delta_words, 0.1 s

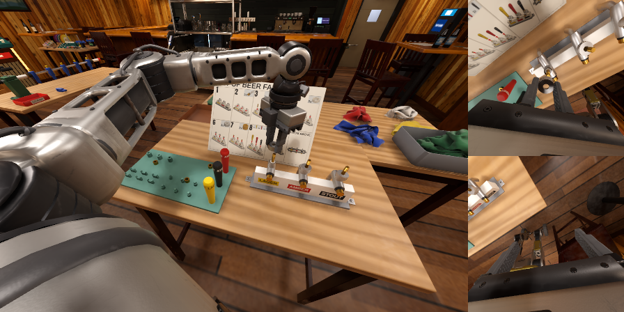R 423 145 35, 0 100 0, 82 0 -57, 110. L 115 277 356, 0 100 0, 47 0 -88, 29. Base. Head 34 42. Camera 456, 0 67 74, 100 0 0

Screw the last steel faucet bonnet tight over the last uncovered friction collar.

R right 0 L right 7 down 3 near 1 ccw 2 close 28 B500500500 E499500
